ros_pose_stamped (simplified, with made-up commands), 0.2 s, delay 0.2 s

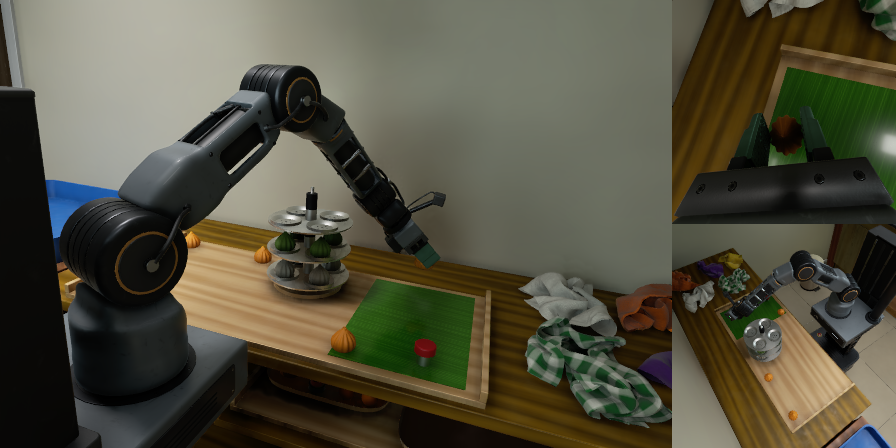R 613 -308 111, 29 -64 -71, -91 -42 0, 37. Base. Camera -344 -404 466, 91 30 -30, 33 -94 7
pose: {position: {x: 0.6131, y: -0.3079, z: 0.1114}, orientation: {x: 0.777, y: -0.499, z: 0.322, w: 0.208}}
gripper: {position: 0.0366}
base: {forward: 0.0000, left: 0.0000, turn_left: 0.000}

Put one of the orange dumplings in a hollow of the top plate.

pose: {position: {x: 0.5748, y: -0.2380, z: 0.1749}, orientation: {x: 0.777, y: -0.500, z: 0.320, w: 0.208}}
gripper: {position: 0.0359}
base: {forward: -0.0001, left: 0.0000, turn_left: 0.000}
